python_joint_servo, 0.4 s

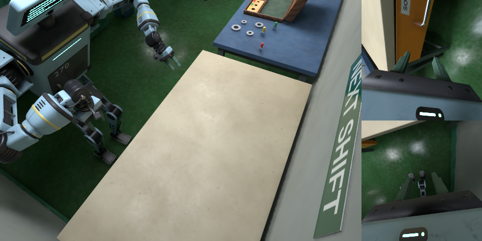R joints 108 45 -75 121 88 -100 75, 427 -182 929, 1 0 -100, 0 -100 0, 50. L joints 81 88 -90 123 18 -38 -15, 455 432 778, 67 2 -74, -74 1 -67, 58. Torso joints 388. Base. Camera 1056 -452 1730, -32 47 -82, 86 50 -5
right.servo_j([1.893, 0.784, -1.314, 2.120, 1.528, -1.750, 1.318])
right.gripper.move(0.050)
left.servo_j([1.415, 1.531, -1.568, 2.154, 0.306, -0.662, -0.254])
left.gripper.move(0.058)
torso.move(0.388)
base.move(0.000, 0.000, 0.000)

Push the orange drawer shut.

left.servo_j([1.448, 1.619, -1.530, 2.253, 0.599, -0.736, -0.471])
left.gripper.move(0.069)
